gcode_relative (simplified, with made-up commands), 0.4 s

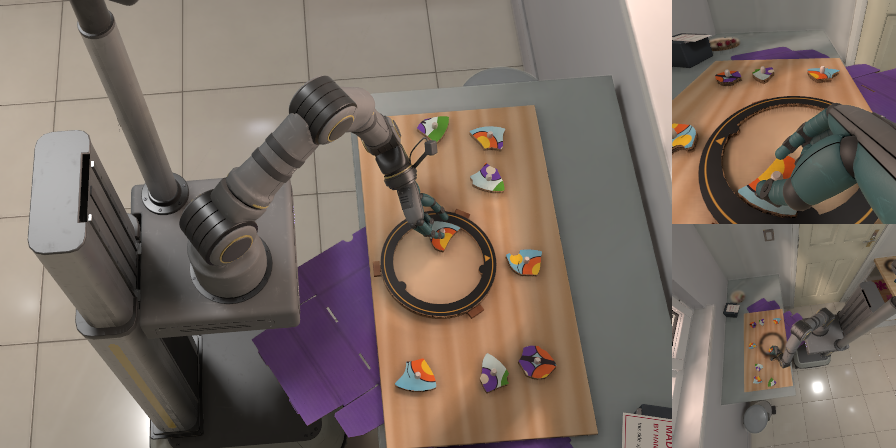R 462 100 821, 70 -17 -70, -29 -95 -6, 15, tips 13 20 105, 13 59 106, 6 37 61. Base. Camera 247 -712 2503, 0 44 -90, 100 -7 -3

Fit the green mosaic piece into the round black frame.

G91 G1 X3.0 Y23.0 Z10.2 A-0.3 B-0.4 C15.9 S16.4
